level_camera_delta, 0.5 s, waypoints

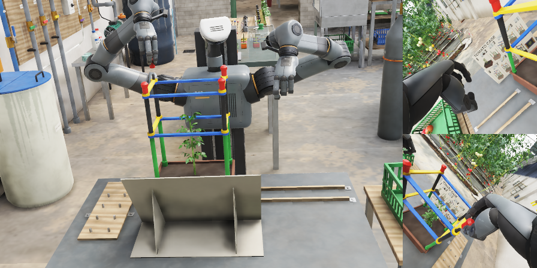R -204 378 1525, -3 99 -12, 20 -12 -97, 14, tips 17 31 123, 25 62 124, 6 62 124, -14 43 56. L 229 510 1405, 1 100 0, 27 0 96, 14, tips 17 -25 107, 26 -68 109, 6 -43 75, -13 -40 67. Base. Camera 910, -3 40 91, 100 8 0

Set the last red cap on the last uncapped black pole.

R500502499500500500486t501516495i500493498m500487494r500499500 L500500500500500500501t500500500i500500500m500500499r500500500 B500500500
